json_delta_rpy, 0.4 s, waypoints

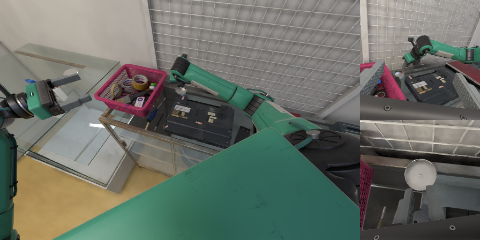R 692 -327 108, 45 -25 -86, -47 -88 1, 20. L 554 95 356, 20 -98 -7, -98 -20 0, 110. Camera 121 -32 643, 52 -26 -81, -45 -89 0

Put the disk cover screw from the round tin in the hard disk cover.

{"right": {"position": {"x": 5.7, "y": -2.5, "z": -11.3}, "rotation": {"roll": 0.2, "pitch": -0.3, "yaw": 0.0}}, "left": {"position": {"x": -0.4, "y": -0.1, "z": 0.3}, "rotation": {"roll": 0.0, "pitch": -0.1, "yaw": 0.0}}}
